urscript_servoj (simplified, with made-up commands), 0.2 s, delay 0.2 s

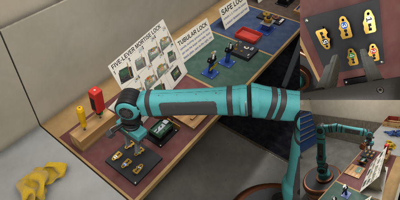R joints -26 5 98 1 76 119, 639 290 84, 0 3 -100, 100 -5 0, 38. Base. Camera 143 780 1014, 45 -55 -70, -79 -62 -3
servoj([-0.4570, 0.0849, 1.7065, 0.0243, 1.3321, 2.0769])
rq_move(167)
set_base([0.000, 0.000, 0.0000])

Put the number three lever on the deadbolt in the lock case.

servoj([-0.5191, 0.1302, 1.7009, 0.0004, 1.3031, 2.1445])
set_base([0.000, 0.000, 0.0002])
